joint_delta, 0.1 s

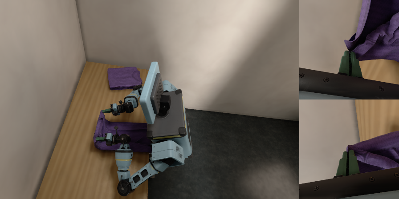R joints 65 36 -57 135 -7 -85 -28, 524 -129 202, 94 9 -33, -33 -2 -94, 2. L joints 72 33 -66 132 -8 -91 -22, 526 109 195, 94 -5 -35, -35 2 -94, 3. Torso joints 416. Base. Camera 325 619 1436, -11 -60 -80, -99 -3 16

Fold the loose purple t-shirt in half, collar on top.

R499500500504497498500498 L500500499504497497500497 B455497500
